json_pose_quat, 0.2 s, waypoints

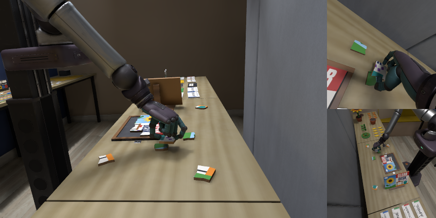R 500 -230 31, 1 -1 -100, 99 -16 1, 26, tips 17 19 107, 17 75 108, 6 45 63, -10 42 56, -22 42 51. Base. Camera 579 -870 319, -13 95 -27, 99 11 -7
{"arm": {"position": [0.500, -0.230, 0.031], "rotation": [0.004, 0.762, 0.648, 0.000], "gripper": 0.026, "thumb": [0.017, 0.019, 0.107], "index": [0.017, 0.075, 0.108], "middle": [0.006, 0.045, 0.063], "ring": [-0.010, 0.042, 0.056], "little": [-0.022, 0.042, 0.051]}, "base": [0.000, 0.000, 0.000]}

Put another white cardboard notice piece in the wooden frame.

{"arm": {"position": [0.434, -0.177, 0.031], "rotation": [0.001, 0.750, 0.661, 0.001], "gripper": 0.011, "thumb": [0.017, 0.026, 0.105], "index": [0.018, 0.067, 0.106], "middle": [0.006, 0.045, 0.064], "ring": [-0.010, 0.043, 0.056], "little": [-0.021, 0.042, 0.051]}}
